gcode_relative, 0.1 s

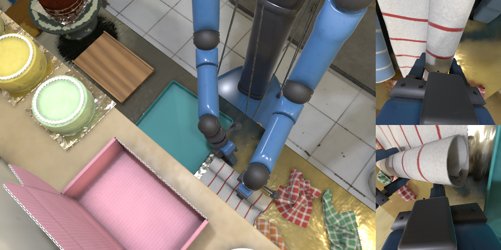R 476 146 840, 11 56 -82, -17 -80 -58, 0. L 550 242 851, 7 0 -100, -98 17 -7, 59. Base. Camera 769 198 2078, -25 -22 -94, -53 85 -5

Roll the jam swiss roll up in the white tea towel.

T1 G91 G1 X-2.9 Y0.8 Z0.8 A0.0 B0.0 C0.0 S0.3
T2 G91 G1 X-3.0 Y0.3 Z-0.8 A0.1 B1.8 C0.0 S58.5
